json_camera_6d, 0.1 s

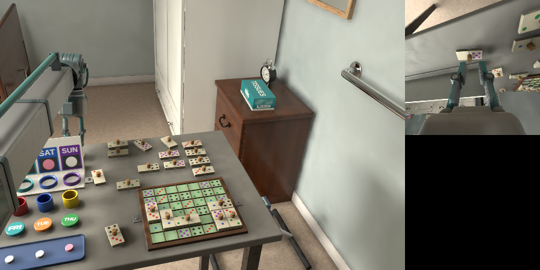R -387 22 1094, -3 98 22, 100 2 4, 26. Base. Camera 1485, 4 -84 -54
{"arm": {"position": [-0.387, 0.022, 1.094], "rotation": [-0.031, -0.219, 0.975, 0.999, 0.024, 0.037], "gripper": 0.026}, "base": [0.000, 0.000, 0.000]}

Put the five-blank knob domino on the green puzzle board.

{"arm": {"position": [-0.394, 0.030, 1.096], "rotation": [-0.051, -0.218, 0.975, 0.998, 0.014, 0.056], "gripper": 0.026}, "base": [0.000, 0.000, 0.000]}
